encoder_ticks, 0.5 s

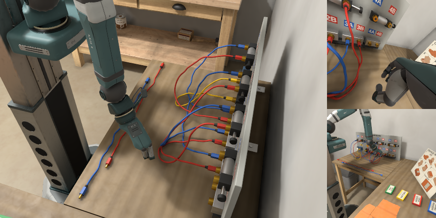R joints 31 52 123 -30 19, 473 -217 113, 8 18 -98, 69 -72 -7, 12, tips 17 28 107, 17 66 107, 6 43 75. Torso joints 862. Base. Camera 694 -741 874, -21 67 -71, 95 30 0
2398,2644,3448,1711,2264,12,17,28,107,17,66,107,6,43,75,862,0,0,2048

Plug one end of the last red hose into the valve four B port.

2449,2631,3605,1510,1981,12,17,27,107,17,66,107,6,43,75,862,0,0,2048
